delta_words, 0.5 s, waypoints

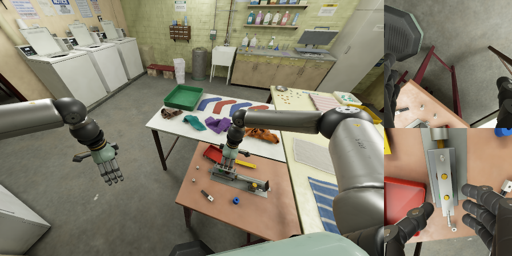R 198 650 401, -3 100 -6, -34 -7 -94, 37, tips 0 -28 145, 23 26 147, 0 27 147, -23 26 147. L -351 524 307, 0 100 1, -41 -1 91, 126, tips 0 76 145, 23 -74 147, 0 -74 147, -23 -74 147. Base. Camera 1657, 0 69 73, 100 0 0

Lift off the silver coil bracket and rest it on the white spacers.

R right 3 down 61 near 1 ccw 1 close 1t500501500m500499500r500500500 L right 0 B500500500
